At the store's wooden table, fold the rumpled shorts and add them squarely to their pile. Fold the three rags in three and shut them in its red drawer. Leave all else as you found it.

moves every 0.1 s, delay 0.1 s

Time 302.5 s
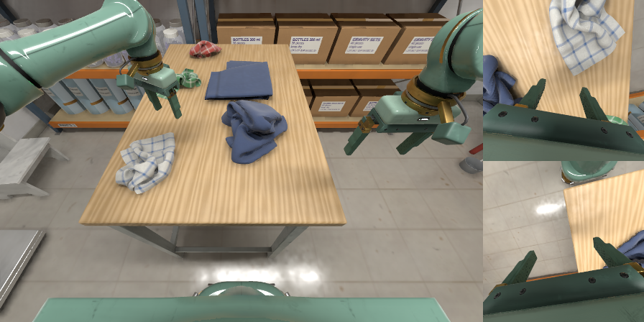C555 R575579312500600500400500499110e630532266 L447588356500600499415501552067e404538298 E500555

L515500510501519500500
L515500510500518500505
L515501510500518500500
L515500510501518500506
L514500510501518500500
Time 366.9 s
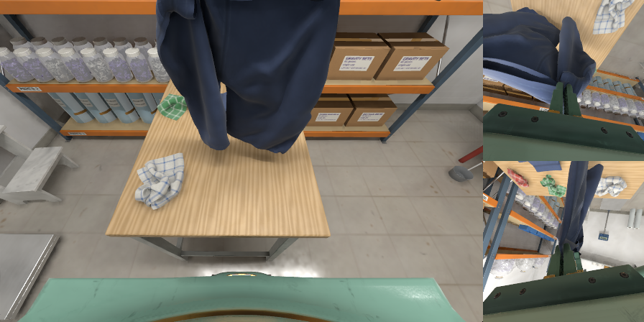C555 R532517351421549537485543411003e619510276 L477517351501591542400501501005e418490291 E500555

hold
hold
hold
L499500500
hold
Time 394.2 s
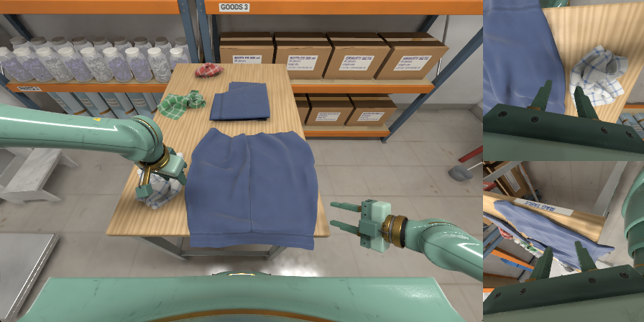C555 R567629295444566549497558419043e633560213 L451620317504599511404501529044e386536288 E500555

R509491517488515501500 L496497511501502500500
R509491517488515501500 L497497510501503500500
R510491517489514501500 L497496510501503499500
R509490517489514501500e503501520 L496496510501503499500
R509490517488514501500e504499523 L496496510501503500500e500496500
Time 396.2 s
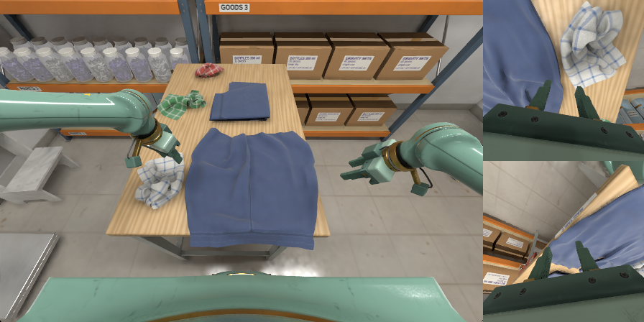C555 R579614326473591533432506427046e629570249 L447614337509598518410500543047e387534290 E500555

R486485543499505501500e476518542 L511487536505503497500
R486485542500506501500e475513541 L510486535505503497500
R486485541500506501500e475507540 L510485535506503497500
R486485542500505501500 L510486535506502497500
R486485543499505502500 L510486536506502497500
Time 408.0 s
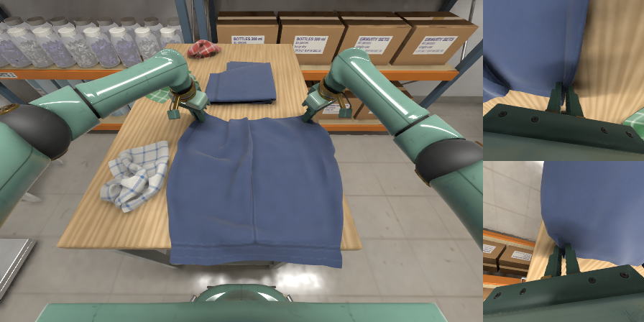C555 R557609372485597521418500443009e592565294 L465609372512596524412499547010e415553301 E500555

R500500500 L500500500500500500500
hold
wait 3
R500500500500500500495 L500500500500500500495
R500500500500500500495 L500500500500500500495
hold
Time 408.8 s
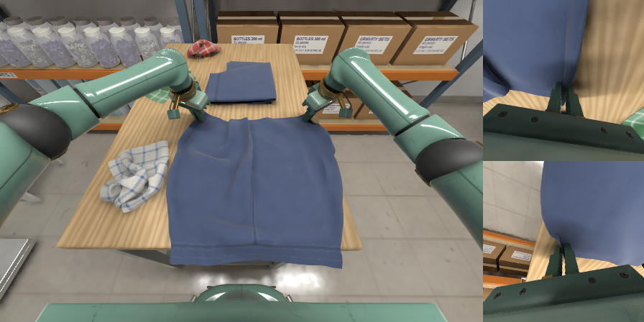C555 R557609372485597521418500443003e593565293 L465608372512596523412500547004e415553300 E500555

hold
hold
R500500500500500500490
hold
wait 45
R502493499 L498490499
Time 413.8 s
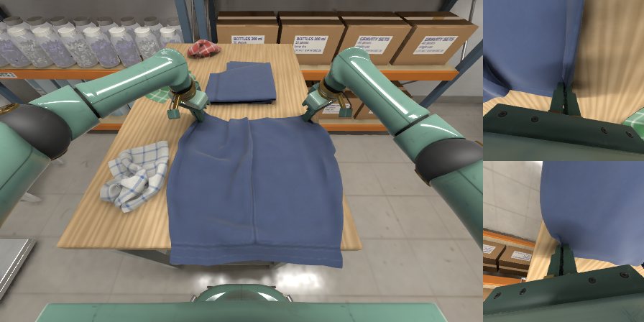C555 R557609372485597521418500443003e592565293 L465608372512596523412500547004e415553300 E500555

R504485498 L495479498
R504481497 L494474497
R505482496500501500500 L494475497
R513485497499505499500 L490477497498498500500
R521487498497509499500 L485479497497495501500
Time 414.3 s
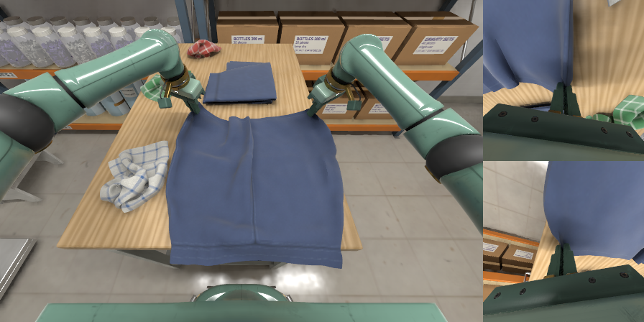C555 R560601370485597521417500444003e595562293 L462598370512597523412500547004e412548300 E500555

R524488498496511498500 L483480497496494502500
R525488497496512498500 L483481497496494502500
R524489497497512498500 L482481497496494501500
R523489498497510498500 L483482497496494501500
R513493498498506499500 L490489498
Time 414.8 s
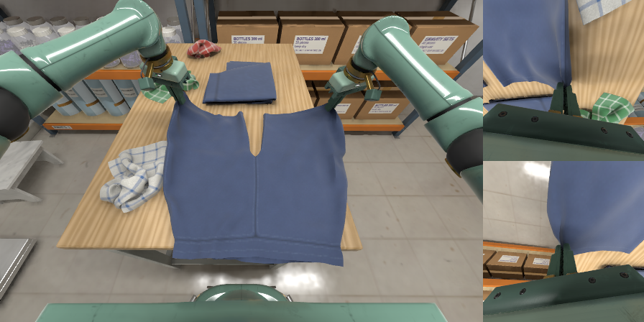C555 R573595369493598518407500463003e599557293 L452587369508598517407501536004e408541299 E500555

hold
hold
L500499500500500501500
hold
R501499500
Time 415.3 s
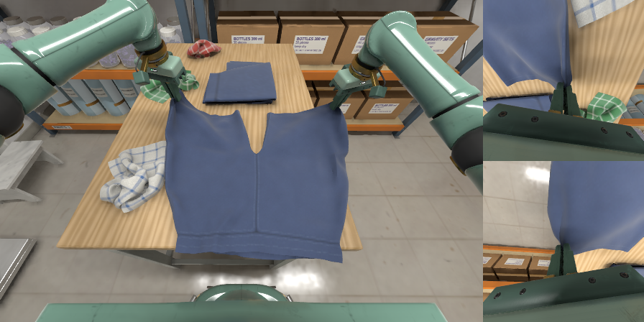C555 R575594369494598516406500466003e600555293 L451585369506598516406500535004e408539299 E500555

hold
hold
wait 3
R500501500
R501510503
R503520507
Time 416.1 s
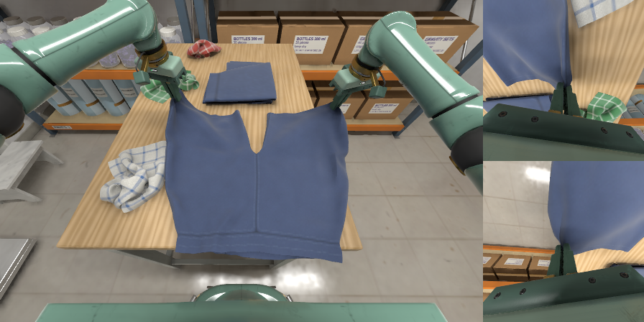C555 R575595370494598516406500466003e600555293 L451585369506598516406500535004e408539300 E500555

R504525510500501499500
R503525510
R499521506
R496517503501500500515
R496509501
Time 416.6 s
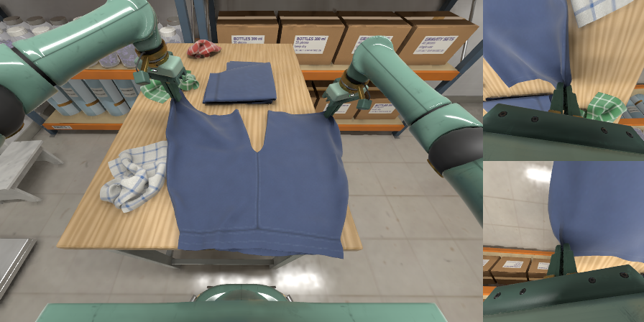C555 R576609374494599516406500466009e594560295 L451585369506598516406500535004e408539300 E500555

hold
R500500499
R500500499500500500518
hold
hold
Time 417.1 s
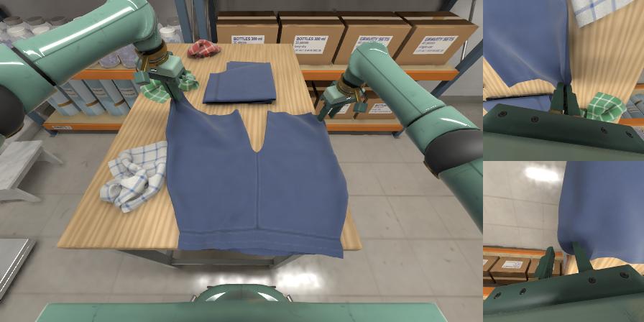C555 R575609374494599516406500466036e594560295 L451585369506598516406500535004e408539300 E500555

hold
hold
hold
R502486496500500500504
R503472493500500500508
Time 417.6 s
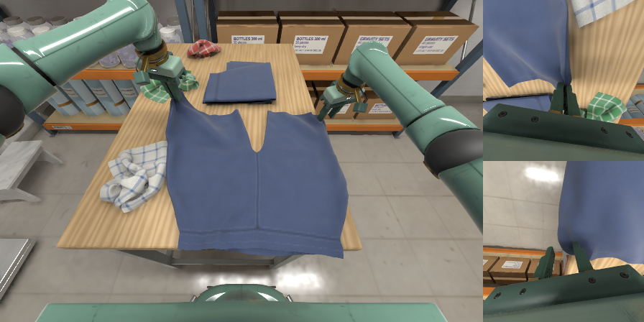C555 R575607373494599516406500466040e595560294 L451585369506598516406500535004e408539299 E500555

R504467492
R501468490
R487476481498502500500
R474485470497503499500
R467489464496503499500
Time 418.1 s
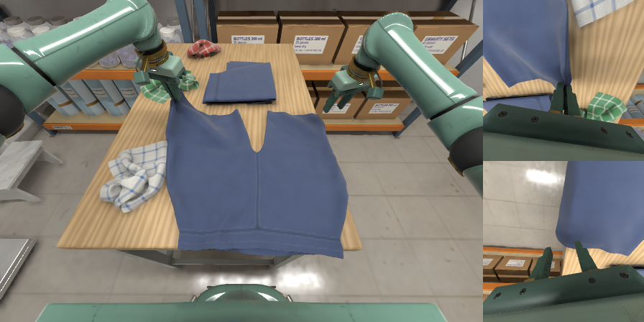C555 R572594366495599515405500468044e600556293 L451585369506598516406500535004e408539299 E500555

R466490463495504500500
R466490463495504500500
R466490463496504499500
R466490463496504499500
R467489463495504500500
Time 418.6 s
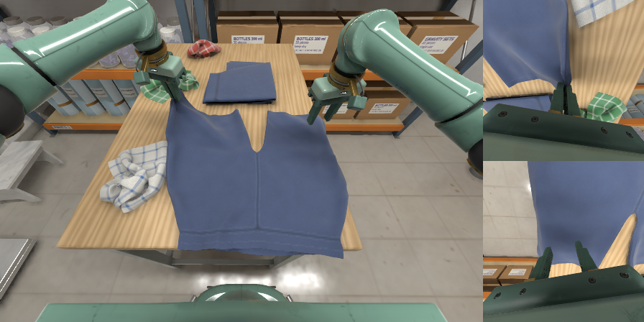C555 R554589347498600509403501475044e604553291 L451585369506598516406500535004e408539299 E500555

R466489463495503500500
R466490463495503499500
R466490463495504499500
R466490464496504500500
R464496466497503500500e482492511
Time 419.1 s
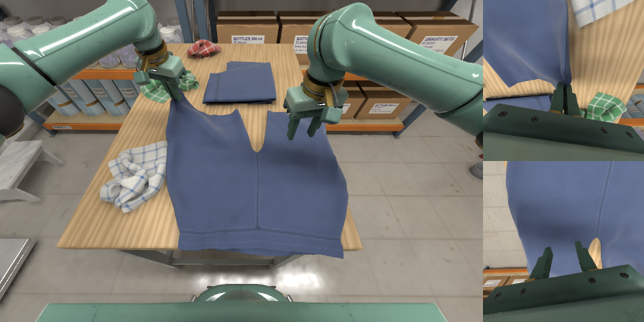C555 R536584327500600502402500482044e601544295 L451585369506598516406500535004e408539300 E500555

R463504468498503500500e477499512
R462507469499503500500e475500512
R462507470500503501500e473500511
R462506470500503501500e470500511
R463507469499503500500e468500510
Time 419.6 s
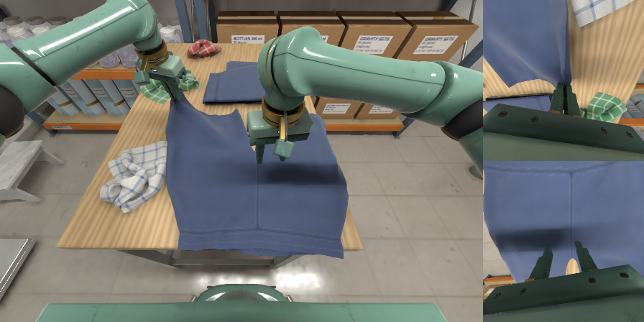C555 R513587309500600501401500488044e584542302 L451585369506598516406500535004e408539300 E500555

R463507470499503500500e465500509
R463507470500502501500e464501507
R463507470500502501500e462501506
R463507470500503501500e461501504
R463507470500503501500e459502501
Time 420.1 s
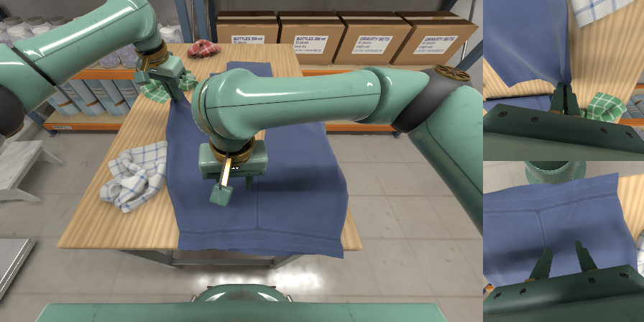C555 R495591294501600500400501493044e568541306 L451585369506599516406500535004e408539299 E500555

R463506470500503500500e458502498 L500499499
R463507470500503500500
R463507471500503501500
R463507471500502501500
R465506472500502501500e461505489
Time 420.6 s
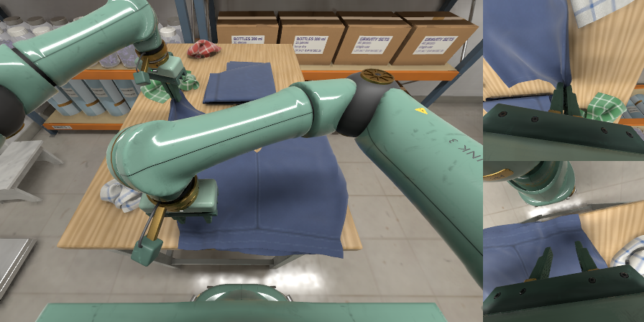C555 R472596276501600500400501499044e539541303 L451586369506599516406500535004e408539299 E500555

R479503483
R493501495
hold
hold
hold
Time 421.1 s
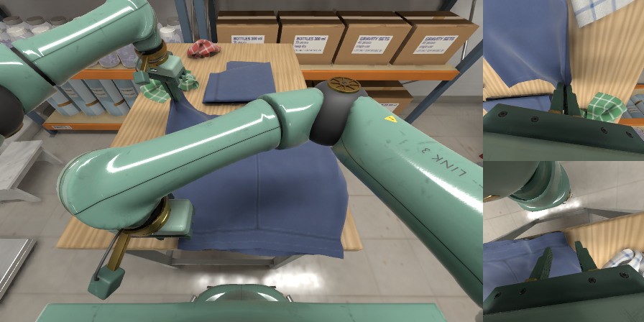C555 R467597272500600500400500500044e533543301 L451585369506598516406500535004e408539299 E500555

R501518499
R501534499
R501528499
R500515499e502514497
R500509499e502511498
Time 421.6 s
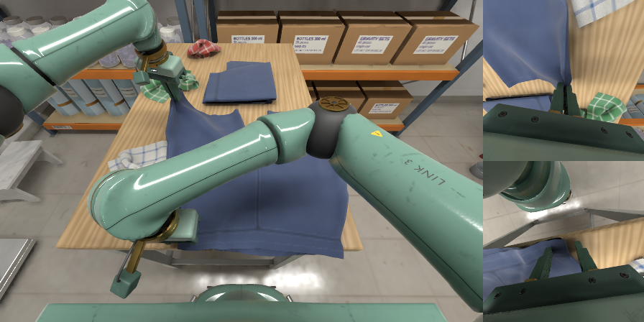C555 R467607271500600500400500500044e533550300 L451585369506598516406500535004e408539299 E500555

R501507499
R501504500
R500501500500500500503
R500502500500500500503
R500502500500500500490
